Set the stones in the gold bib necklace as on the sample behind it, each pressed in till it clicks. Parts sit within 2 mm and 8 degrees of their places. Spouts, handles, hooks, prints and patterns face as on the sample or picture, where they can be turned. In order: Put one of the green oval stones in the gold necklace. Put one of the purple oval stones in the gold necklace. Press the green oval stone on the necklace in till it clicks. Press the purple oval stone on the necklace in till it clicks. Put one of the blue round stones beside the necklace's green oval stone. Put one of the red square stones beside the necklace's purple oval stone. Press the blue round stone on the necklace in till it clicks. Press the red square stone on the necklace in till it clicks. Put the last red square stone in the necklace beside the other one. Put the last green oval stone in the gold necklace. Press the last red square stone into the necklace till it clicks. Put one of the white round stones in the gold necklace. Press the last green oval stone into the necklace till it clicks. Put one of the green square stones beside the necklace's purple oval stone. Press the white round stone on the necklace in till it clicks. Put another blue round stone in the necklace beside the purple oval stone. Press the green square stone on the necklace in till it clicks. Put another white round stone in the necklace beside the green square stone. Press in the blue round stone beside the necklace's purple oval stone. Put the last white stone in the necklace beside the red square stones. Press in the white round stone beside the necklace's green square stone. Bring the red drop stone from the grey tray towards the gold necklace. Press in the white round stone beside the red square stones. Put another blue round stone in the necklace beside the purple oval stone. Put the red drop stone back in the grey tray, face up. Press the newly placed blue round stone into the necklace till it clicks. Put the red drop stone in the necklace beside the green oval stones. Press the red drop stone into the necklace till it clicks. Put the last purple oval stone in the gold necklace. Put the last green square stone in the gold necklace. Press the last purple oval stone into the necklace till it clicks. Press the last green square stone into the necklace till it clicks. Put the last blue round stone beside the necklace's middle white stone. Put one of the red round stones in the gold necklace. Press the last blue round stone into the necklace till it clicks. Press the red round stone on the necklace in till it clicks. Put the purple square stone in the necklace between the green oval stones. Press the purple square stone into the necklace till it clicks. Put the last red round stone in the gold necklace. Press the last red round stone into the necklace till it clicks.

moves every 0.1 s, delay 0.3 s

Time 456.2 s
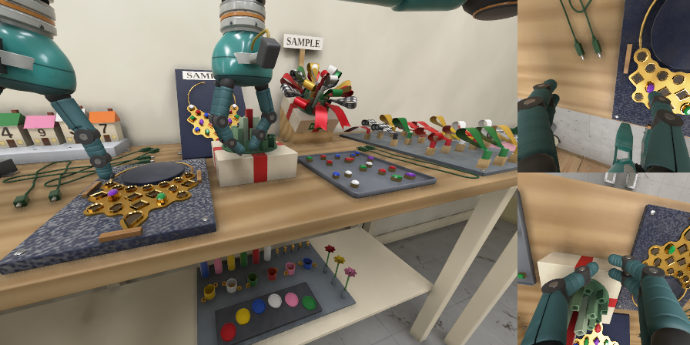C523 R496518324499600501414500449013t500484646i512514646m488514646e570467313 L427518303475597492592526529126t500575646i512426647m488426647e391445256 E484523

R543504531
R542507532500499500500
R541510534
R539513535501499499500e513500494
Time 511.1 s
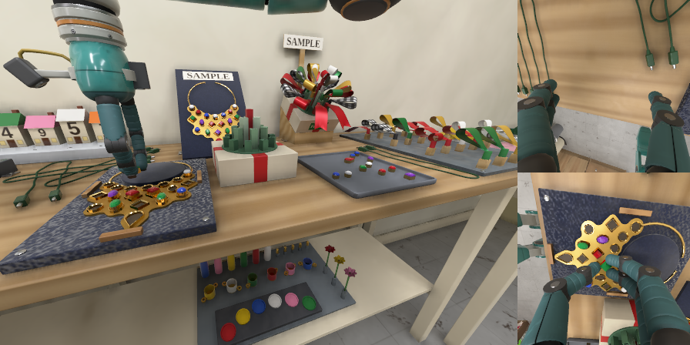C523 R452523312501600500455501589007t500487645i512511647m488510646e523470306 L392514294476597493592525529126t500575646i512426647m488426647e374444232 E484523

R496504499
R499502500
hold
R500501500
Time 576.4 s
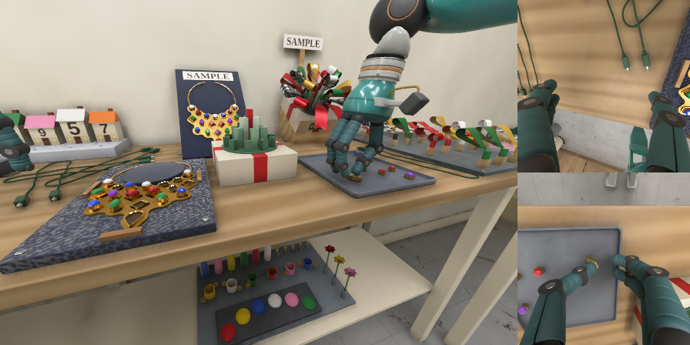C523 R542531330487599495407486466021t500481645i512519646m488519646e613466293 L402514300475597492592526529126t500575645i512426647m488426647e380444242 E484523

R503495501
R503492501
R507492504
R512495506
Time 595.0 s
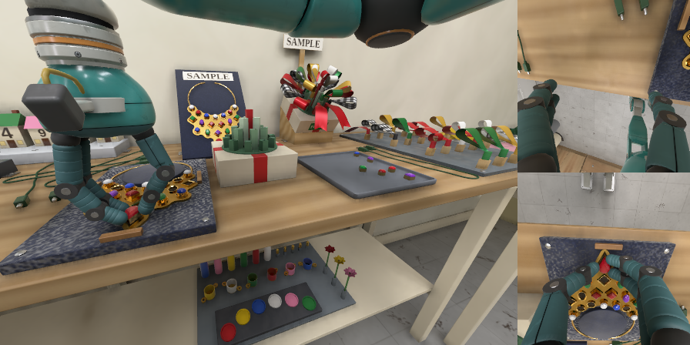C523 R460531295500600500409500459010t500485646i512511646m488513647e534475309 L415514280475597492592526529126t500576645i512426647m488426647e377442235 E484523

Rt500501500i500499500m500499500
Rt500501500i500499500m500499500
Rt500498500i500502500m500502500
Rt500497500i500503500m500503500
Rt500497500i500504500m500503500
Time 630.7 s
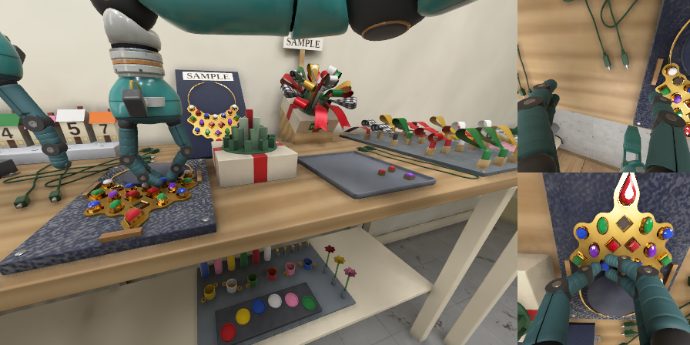C523 R458531319500600500408500460004t500488646i512509647m488509647e533473309 L412514303476597492592526529126t500575645i512426647m488426647e384444248 E484523

Rt500495501
R500499500 L501500500
R502493499 L507500502
R507487497500499500500 L516500505
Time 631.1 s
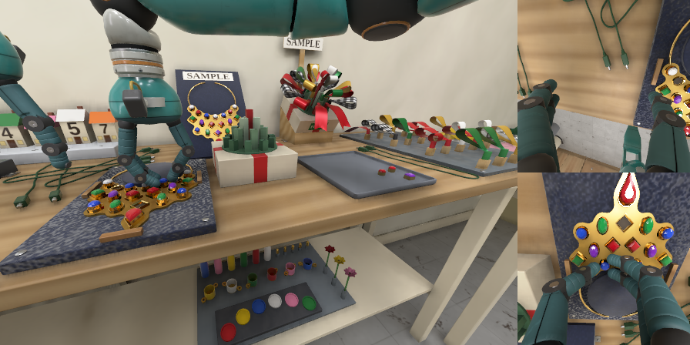C523 R458531319500600500408500460011t500485645i512513647m488513647e532473309 L412514303476597492592526529126t500575645i512426647m488426647e384444248 E484523

R523487494500497500500t500501500i500501500m500501500 L528500510
R539492491499495500500t500502500 L538500513
R549496493499494500500e549497510 L544501514
R551497497500492500500 L542502514e529500525
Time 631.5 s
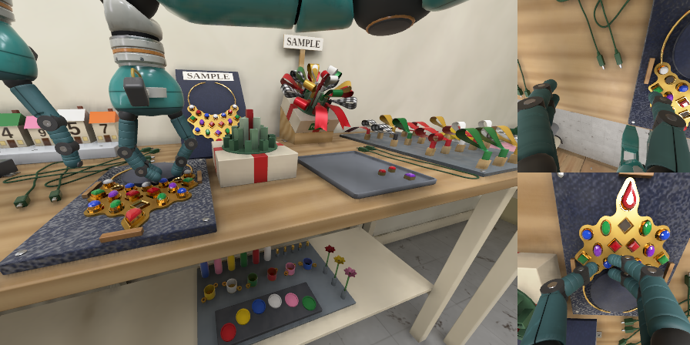C523 R460528319500600501408500460014t500482646i512514647m488513647e534472310 L415514304476597492592526529126t500575645i512426647m488426647e386444250 E484523

R551498504500490500500 L534505511
R551498510500489500500 L526507509
R551502514499488499500 L517510505
R550501516499487499500 L508507503
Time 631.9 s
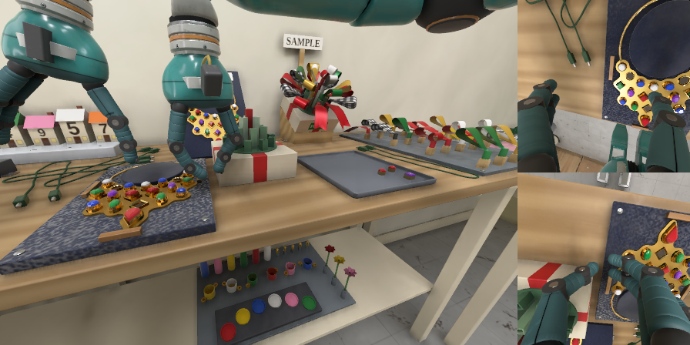C523 R482525316500600501414500449013t500484646i512514647m488514647e554471313 L434515311475597492592526529126t500575645i512426647m488426647e397445261 E484523

R550501516500487499500 L502505501
R550501514500487500500
R550501514500487500500
R551500514500487500500
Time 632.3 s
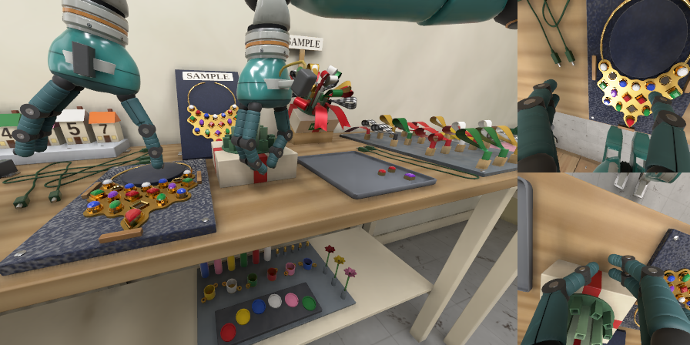C523 R504526322500600500425500434013t500484646i512514647m488514647e576470312 L440518313475597492592526529126t500575645i512426647m488426647e403447266 E484523

R551500514500487499500
R550501514500486499500e535489480
R550502515500486500500e532488479
R550502515500486500500
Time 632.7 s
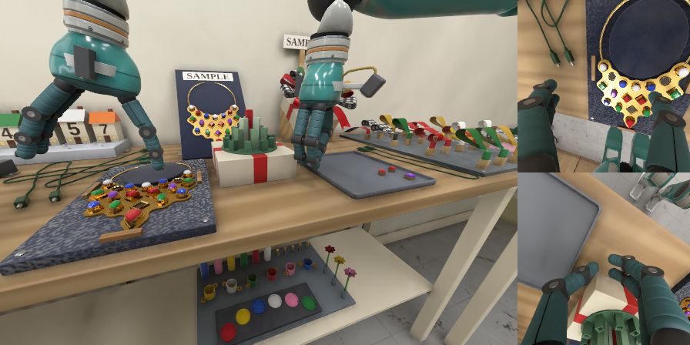C523 R526526329500600500439500421013t500484646i512514647m488514647e595468305 L440518313475597493592526529126t500575645i512426647m488426647e403447266 E484523

R549502514500487500500
R546505513500487499500
R539507511500489499500
R530509508500491500500
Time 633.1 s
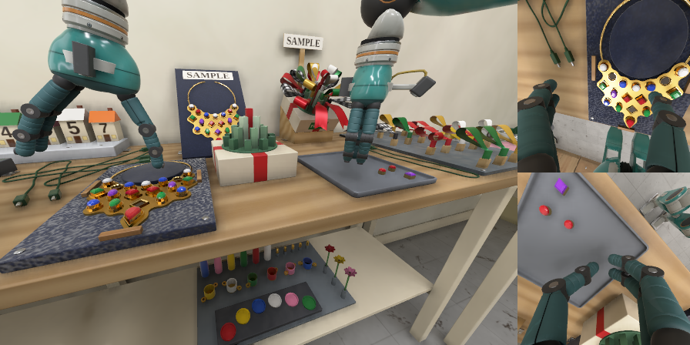C523 R548526335499600500456500410013t500484646i512514647m488514647e610463296 L440518313475597493592526529126t500575645i512426647m488426647e403447266 E484523

R519509505501495500500
R509508503501498500500
R503505501500499499500
hold
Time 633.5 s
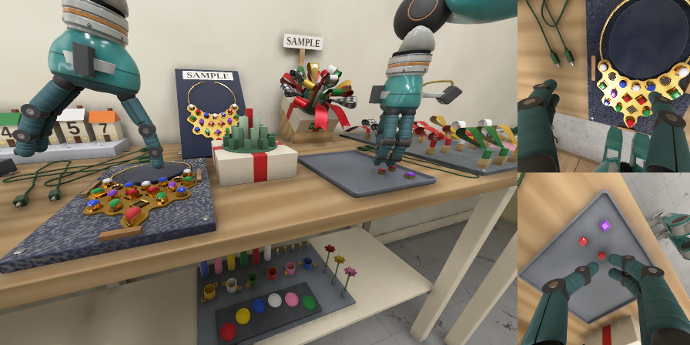C523 R564529339500600499470499404013t500484646i512514647m488514647e617461289 L440518313475597493592526529126t500575645i512426647m488426647e403447266 E484523

hold
hold
hold
R499504501t500496500i500505500m500505500
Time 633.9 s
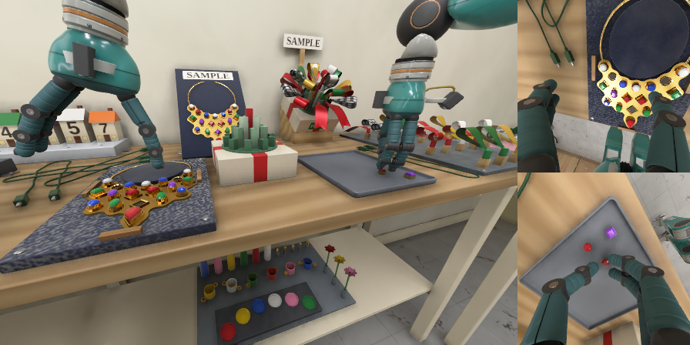C523 R565531340500600500472500404013t500484646i512514647m488514647e618462288 L440518313475597493592526529126t500575645i512426647m488426647e403447266 E484523

R499507502
R500508502t500496500i500504500
R500507501
R500506500
R500504500
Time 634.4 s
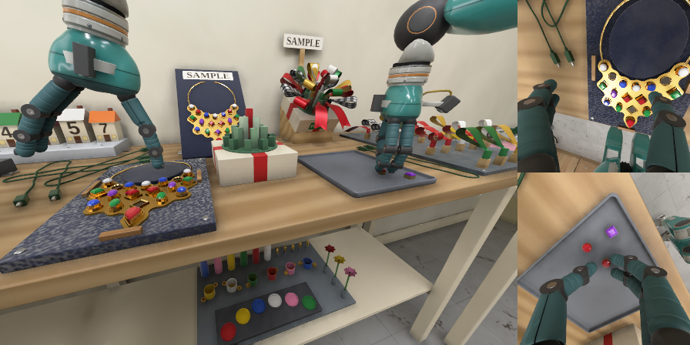C523 R565533340500600500472500404019t500482646i512517647m488517647e617463289 L440518313475597493592526529126t500575645i512426647m488426647e403447266 E484523

R500502500
hold
hold
Rt500505500i500495500m500495500 L500503501
R501501499 L500506502
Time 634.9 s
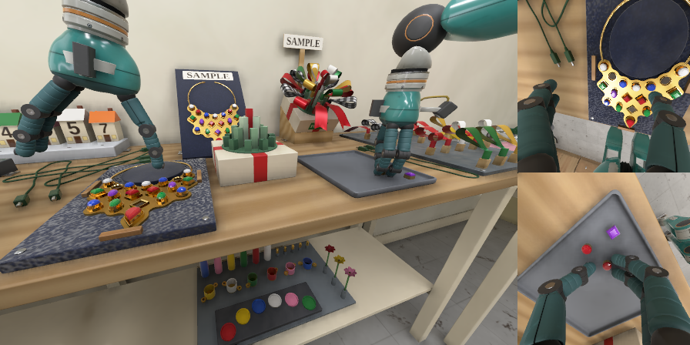C523 R565535341500600500472500404022t500480646i512519647m488519647e617464289 L440518313475597493592526529126t500575645i512426647m488426647e403447266 E484523

Rt500505500i500495500m500495500 L500508501
Rt500505500i500495500m500495500 L500508500
R500501500t500505500i500495500m500495500 L500508500
Rt500505500i500495500m500495500 L500508500
Rt500505500i500495500m500495500 L500506500
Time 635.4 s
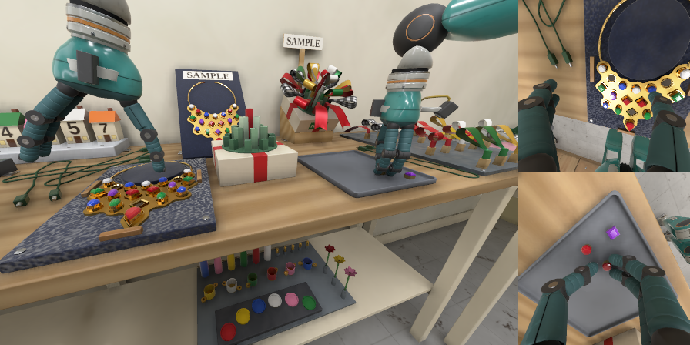C523 R565535340500600500472500404014t500484646i512515647m488515647e617463289 L440520314475597492592526529126t500575645i512426647m488426647e403448267 E484523

Rt500501500i500495500m500495500 L499504500
Rt500503499i500498499m500498499 L499504500
Rt500503498
hold
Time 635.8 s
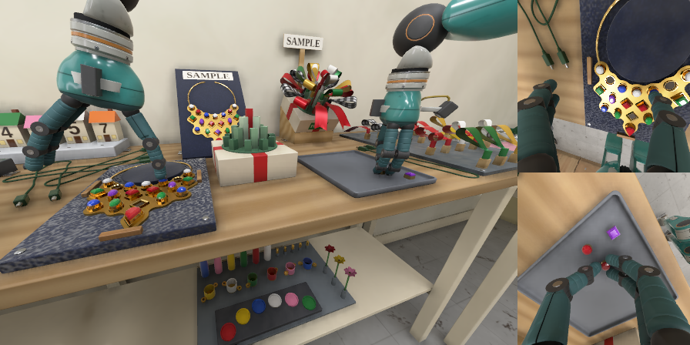C523 R565535341500600500471500404005t500488646i512510647m488510647e617463289 L440523314476597493592526529126t500575645i512426647m488426647e403450267 E484523

hold
R499492499 L498514499
R495482499 L497523499
R479477496 L496523498
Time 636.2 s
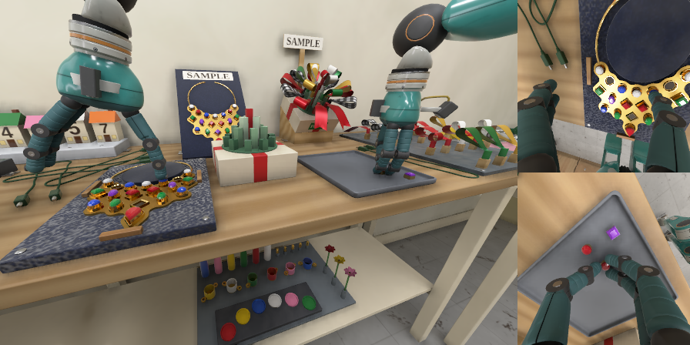C523 R565535341500600500472500404004t500488646i512510647m488510647e617463289 L440523314476597493592525529126t500575645i512426647m488426647e403450267 E484523

R462480493e487497513 L496520498t500500501
R451484492e480501519 L498511499
R448488491e475504522 L499501499
R447490490e471505523 L499487499
